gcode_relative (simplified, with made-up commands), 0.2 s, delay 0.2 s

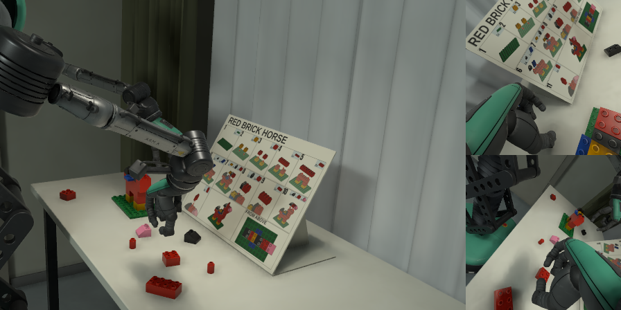R 335 -346 104, -1 1 -100, -6 100 1, 11, tips 18 29 106, 17 66 107, 6 44 74, -10 40 66, -22 39 59. L 512 43 112, -2 1 -100, -82 57 2, 24, tips 15 -20 124, 15 -74 125, 6 -44 74, -10 -40 65, -21 -39 60. Camera -11 -1219 537, 48 83 -27, 87 -49 6

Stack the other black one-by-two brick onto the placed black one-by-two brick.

T1 G91 G1 X0.0 Y0.0 Z0.0 A0.0 B0.0 C0.0 S11.2
T2 G91 G1 X8.7 Y19.5 Z-24.7 A-0.1 B-0.2 C-10.1 S26.5
